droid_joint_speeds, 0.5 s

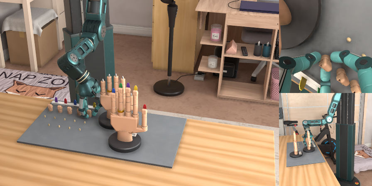R joints 48 14 76 38 -101 75, 370 -245 875, 1 0 -100, -49 -87 0, 21, tips 0 -18 153, 17 10 152, -17 10 152. Torso joints 832. Base. Camera 1778 -823 1792, -76 44 -48, 50 87 1

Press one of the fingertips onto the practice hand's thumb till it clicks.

[0.00, 0.00, 0.00, 0.00, 0.00, 0.00, 1.00, 0.000, 0.036, -0.020, -0.042, -0.025, -0.027, 0.043, -0.025, -0.027, 0.000, 0.000, 0.000, 0.000]
